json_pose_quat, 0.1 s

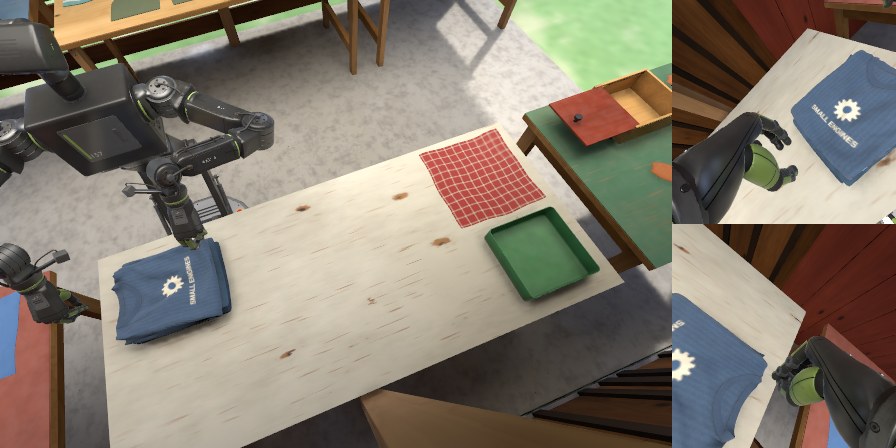R 541 -172 237, -16 0 -99, 99 -1 -16, 0, tips 15 45 120, 25 49 125, 4 47 124, -10 42 60, -21 40 54. L 449 171 259, -17 2 -99, -97 17 17, 32, tips 15 -24 124, 24 -70 126, 6 -70 125, -10 -41 66, -21 -39 59. Base. Camera 979 456 1138, -42 12 -90, 35 93 -4
{"right": {"position": [0.541, -0.172, 0.237], "rotation": [0.056, -0.710, -0.700, 0.054], "gripper": 0.000, "thumb": [0.015, 0.045, 0.120], "index": [0.025, 0.049, 0.125], "middle": [0.004, 0.047, 0.124], "ring": [-0.010, 0.042, 0.060], "little": [-0.021, 0.040, 0.054]}, "left": {"position": [0.449, 0.171, 0.259], "rotation": [0.059, 0.641, -0.763, -0.063], "gripper": 0.032, "thumb": [0.015, -0.024, 0.124], "index": [0.024, -0.070, 0.126], "middle": [0.006, -0.070, 0.125], "ring": [-0.010, -0.041, 0.066], "little": [-0.021, -0.039, 0.059]}, "base": [0.000, 0.000, 0.000]}

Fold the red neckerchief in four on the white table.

{"right": {"position": [0.537, -0.165, 0.243], "rotation": [0.062, -0.709, -0.700, 0.058], "thumb": [0.015, 0.042, 0.121], "index": [0.026, 0.052, 0.126], "middle": [0.004, 0.051, 0.126], "ring": [-0.010, 0.042, 0.061], "little": [-0.021, 0.041, 0.054]}, "left": {"index": [0.024, -0.070, 0.125], "little": [-0.021, -0.040, 0.058]}}
